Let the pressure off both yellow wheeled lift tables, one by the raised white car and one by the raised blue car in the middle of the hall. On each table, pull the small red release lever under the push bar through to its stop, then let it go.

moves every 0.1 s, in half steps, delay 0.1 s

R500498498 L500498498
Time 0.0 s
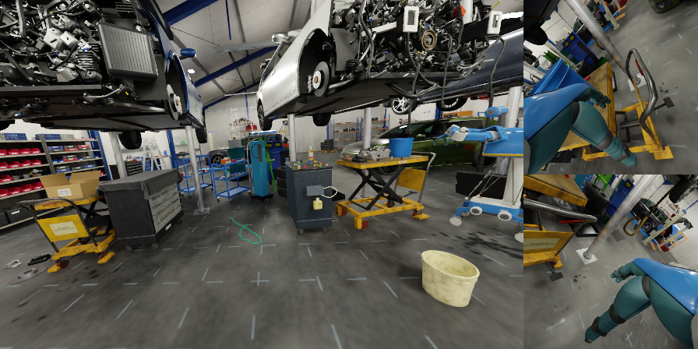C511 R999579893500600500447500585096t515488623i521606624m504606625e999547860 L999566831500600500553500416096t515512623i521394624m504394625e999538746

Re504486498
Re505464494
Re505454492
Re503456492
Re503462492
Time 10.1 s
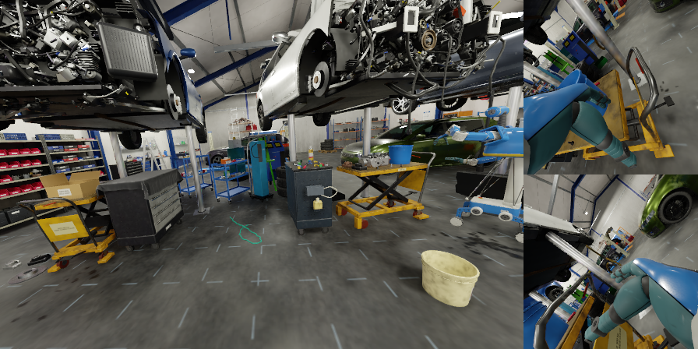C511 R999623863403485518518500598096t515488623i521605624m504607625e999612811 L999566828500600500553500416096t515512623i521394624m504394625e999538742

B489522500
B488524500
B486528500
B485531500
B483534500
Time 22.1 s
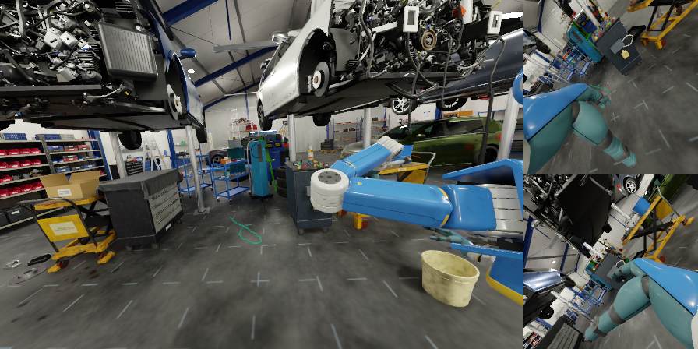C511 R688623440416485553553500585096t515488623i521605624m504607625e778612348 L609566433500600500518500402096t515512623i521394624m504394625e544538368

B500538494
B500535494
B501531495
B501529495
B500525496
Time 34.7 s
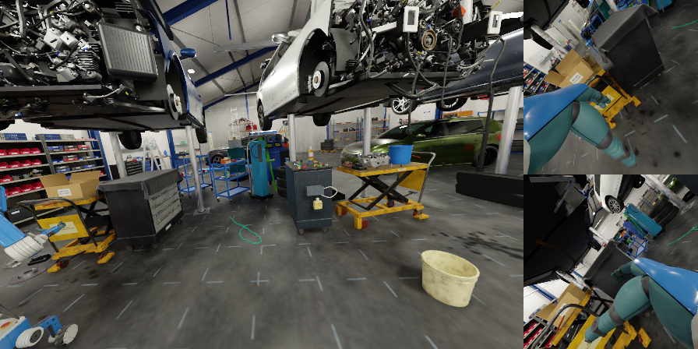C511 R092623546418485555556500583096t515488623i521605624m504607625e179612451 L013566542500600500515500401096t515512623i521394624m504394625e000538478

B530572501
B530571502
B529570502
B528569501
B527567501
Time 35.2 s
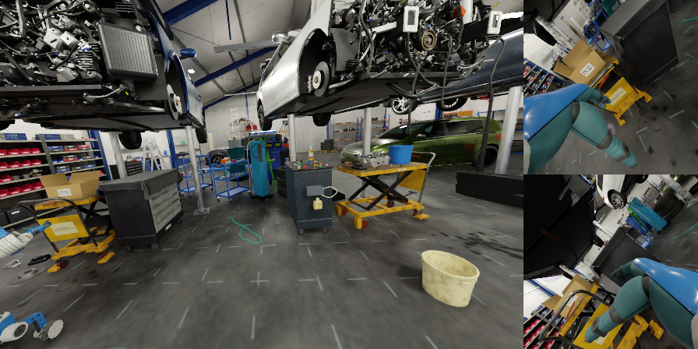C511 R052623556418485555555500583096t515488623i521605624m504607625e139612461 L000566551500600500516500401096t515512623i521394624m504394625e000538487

B527566501
B528566501
B526563501
B525561501
B524559501
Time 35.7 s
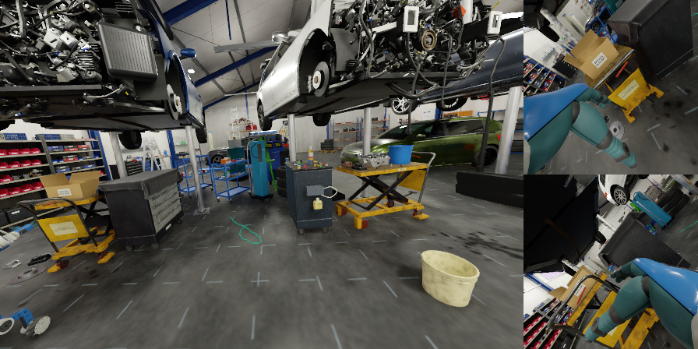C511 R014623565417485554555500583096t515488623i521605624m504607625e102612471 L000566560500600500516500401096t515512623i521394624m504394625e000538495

B524557501
B523555501
B522554501
B521552501
B520548501
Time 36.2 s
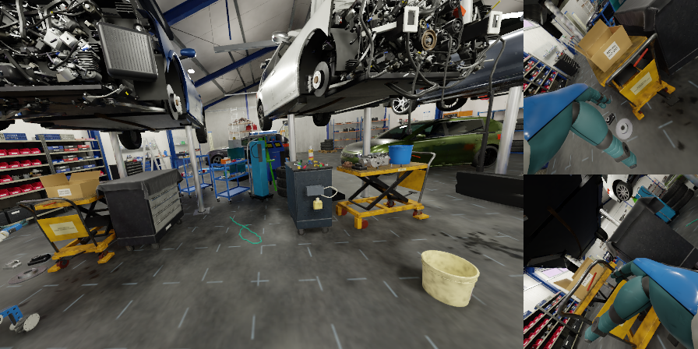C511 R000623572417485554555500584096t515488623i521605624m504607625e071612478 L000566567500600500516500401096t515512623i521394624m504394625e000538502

B520546501
B518543501
B517541500
B516538500
B515536501
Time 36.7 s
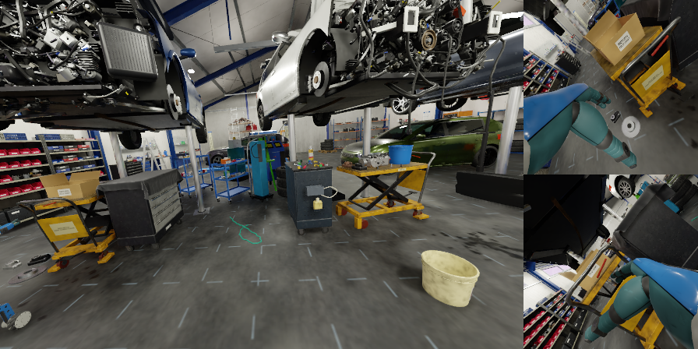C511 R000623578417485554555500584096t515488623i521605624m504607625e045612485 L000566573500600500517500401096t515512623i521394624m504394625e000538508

B513532501
B512529501
B511526500
B510523500
B508520500
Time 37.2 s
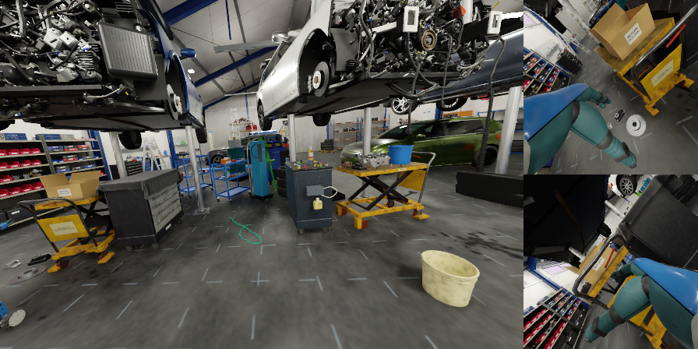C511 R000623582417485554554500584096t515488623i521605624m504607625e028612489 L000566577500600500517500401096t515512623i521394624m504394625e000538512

B507517501
B506514500
B505511500
B503508500
hold
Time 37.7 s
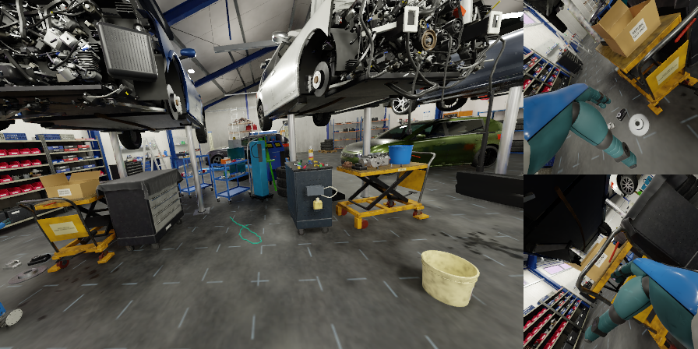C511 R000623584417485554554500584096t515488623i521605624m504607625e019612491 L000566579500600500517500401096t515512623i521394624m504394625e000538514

hold
hold
hold
hold
hold
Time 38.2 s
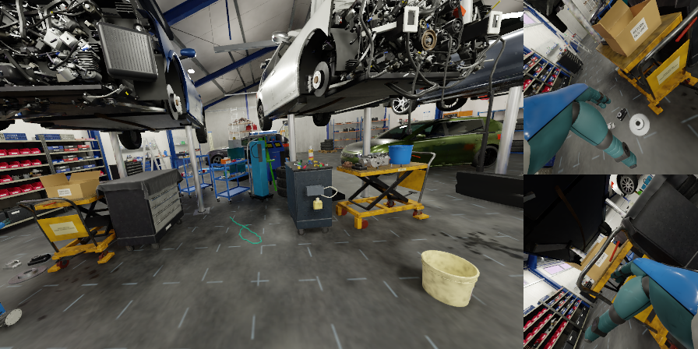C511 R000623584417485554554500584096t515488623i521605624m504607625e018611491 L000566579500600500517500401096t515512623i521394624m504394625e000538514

hold
R504498518500506500500
R507500540500512500500
R509502561500516500500
R513502577500520500500
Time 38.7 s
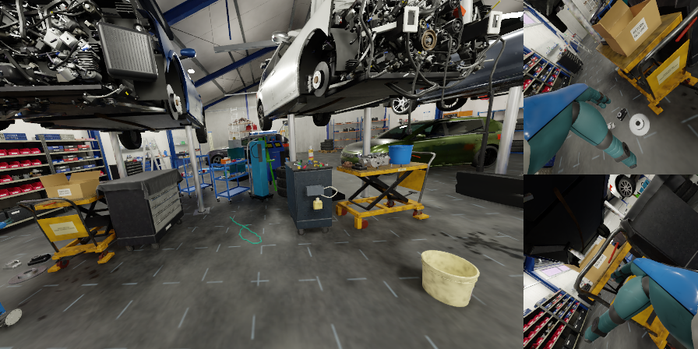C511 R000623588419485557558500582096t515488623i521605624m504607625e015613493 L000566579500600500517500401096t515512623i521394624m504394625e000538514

R516502593500522500500
R517504603500522500500
R515504607500522500500
R515504605500522500500
R513502605500522500500
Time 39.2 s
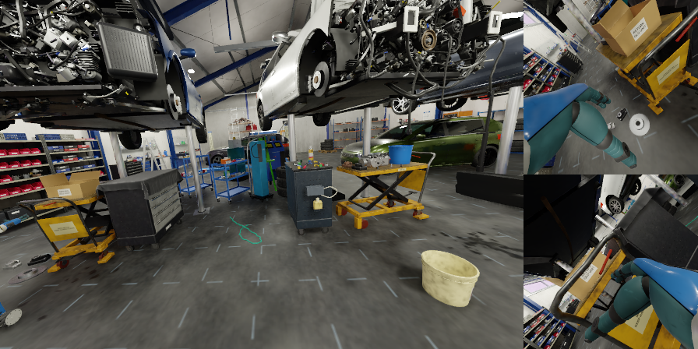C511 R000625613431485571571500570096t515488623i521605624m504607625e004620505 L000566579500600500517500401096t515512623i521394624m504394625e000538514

R509500606498522500500
R505498608498522500500
R497496607498522500500
R488494595500522500500
R479490580500522500500
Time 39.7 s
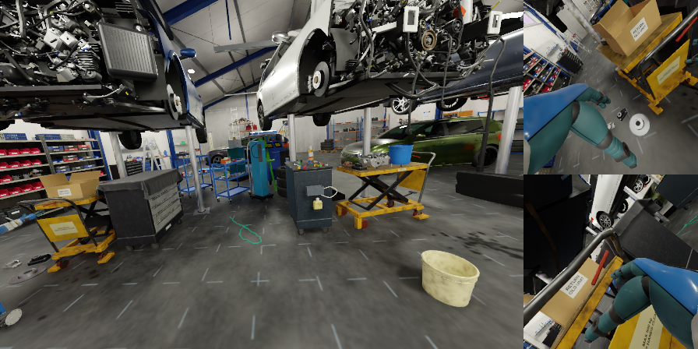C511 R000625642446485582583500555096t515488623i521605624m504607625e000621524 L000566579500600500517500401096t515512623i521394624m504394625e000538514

R475490560498520500500
R476488546498516500500
R483490532
R490492521
R497496510
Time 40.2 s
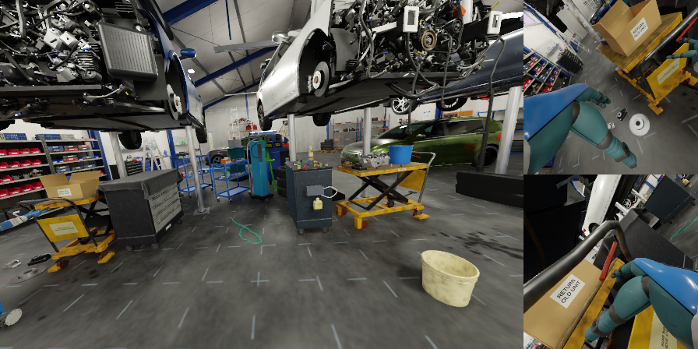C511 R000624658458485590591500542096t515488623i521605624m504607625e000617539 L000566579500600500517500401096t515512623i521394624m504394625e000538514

hold
hold
R502496498
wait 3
R504496500
hold
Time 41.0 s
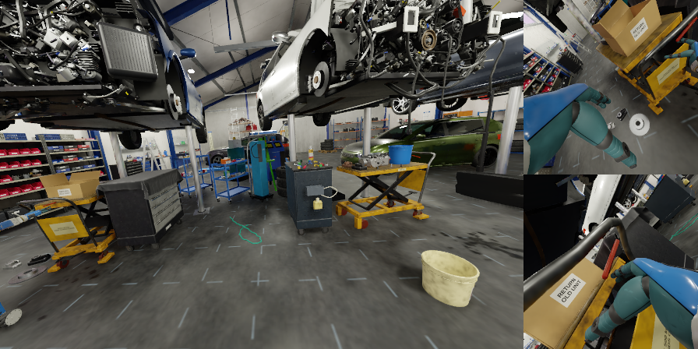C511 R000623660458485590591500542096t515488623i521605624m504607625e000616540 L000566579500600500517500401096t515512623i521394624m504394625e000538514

hold
R502498498
hold
R502490496
R503476494
R503466494
R504462496
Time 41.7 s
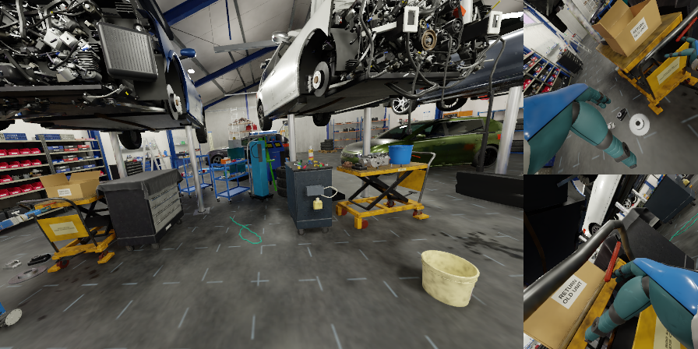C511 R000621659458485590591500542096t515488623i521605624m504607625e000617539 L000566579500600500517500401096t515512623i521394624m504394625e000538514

R502460498
R502454498
R502452498i503502500
R502456498
R502458500504500496500i505503499
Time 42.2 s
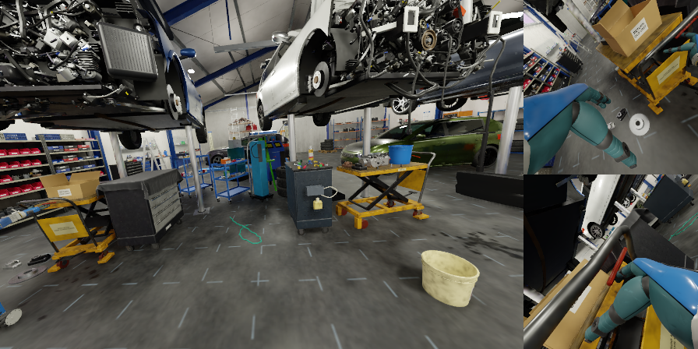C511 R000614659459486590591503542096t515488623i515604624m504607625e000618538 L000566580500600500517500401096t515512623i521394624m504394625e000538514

R502462500i507503500e513488517
R502466498i508503499e520486520
R502468498i510504499e518484521
R504468500i511505499e511488517
Ri512506499e507490513
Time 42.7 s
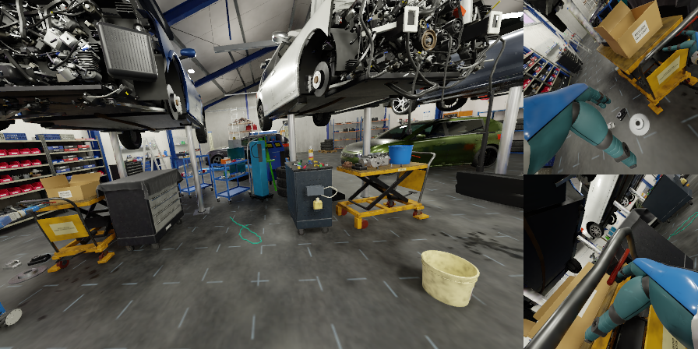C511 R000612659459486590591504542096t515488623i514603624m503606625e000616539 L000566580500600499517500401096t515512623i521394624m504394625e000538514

Ri513505499
Ri515505499
Ri516505498
hold
Ri517505498
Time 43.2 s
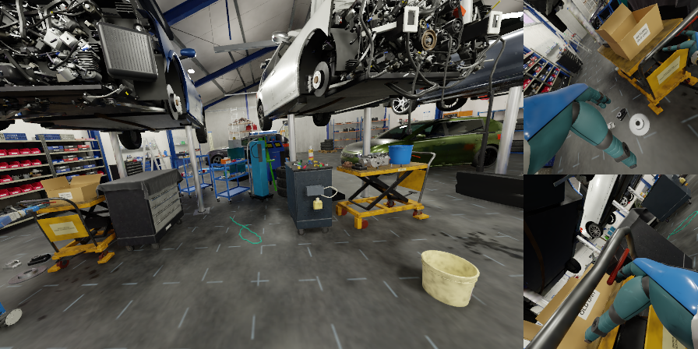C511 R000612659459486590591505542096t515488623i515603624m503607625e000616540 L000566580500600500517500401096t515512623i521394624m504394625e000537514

Ri517504499
Ri517500501
Ri518498501
Ri517497501
R504464498i517499500
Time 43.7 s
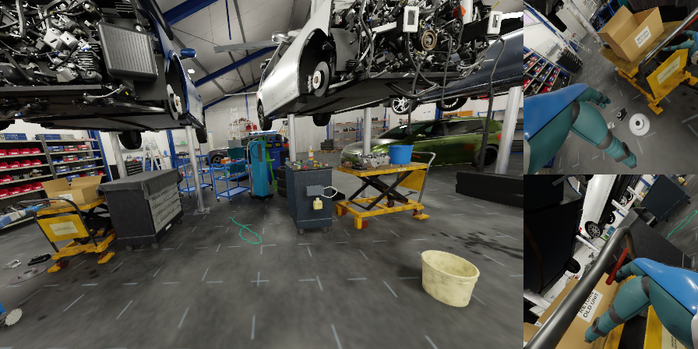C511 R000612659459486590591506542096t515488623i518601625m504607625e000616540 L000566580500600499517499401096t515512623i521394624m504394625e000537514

Ri517498500
Ri517498500
Ri517497500
R502460498i516497501
hold
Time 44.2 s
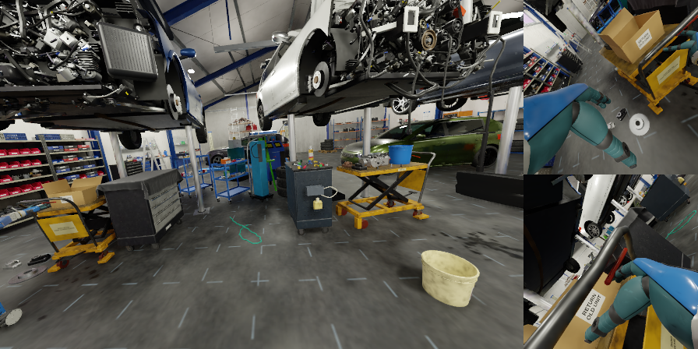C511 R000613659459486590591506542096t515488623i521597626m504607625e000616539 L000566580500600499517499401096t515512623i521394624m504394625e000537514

Ri515498500
Ri515499499
R498462496i515501499
R498478496i515501499
R498496496i515502499
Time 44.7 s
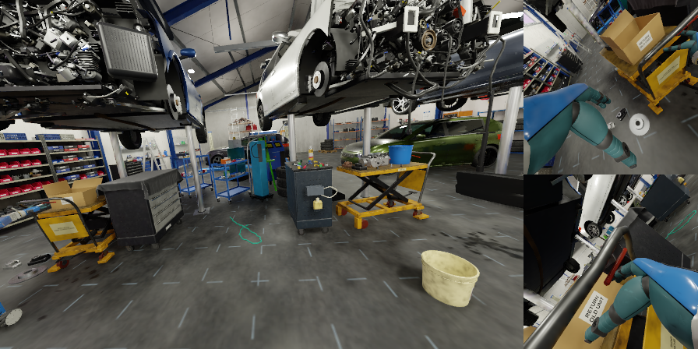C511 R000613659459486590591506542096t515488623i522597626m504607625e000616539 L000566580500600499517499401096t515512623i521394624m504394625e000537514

R500516496i513500499
R500530496i510501499
R500528496i507499500
R499518490i504497501
R502508472i502498500
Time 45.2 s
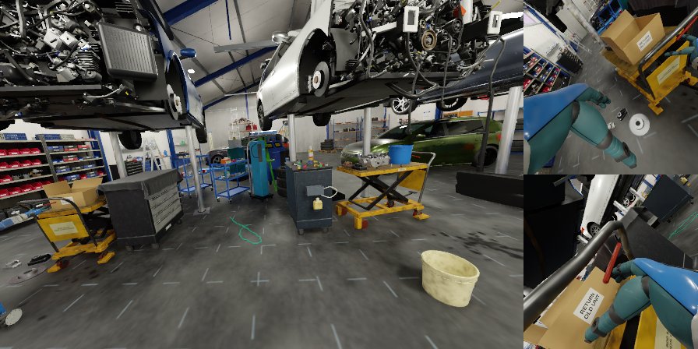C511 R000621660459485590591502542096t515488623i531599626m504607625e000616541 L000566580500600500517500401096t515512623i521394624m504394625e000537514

R506502449i500497500
R511502423i499498500
R518502404i498498501
R521502398i497499501
R520502404i495506499
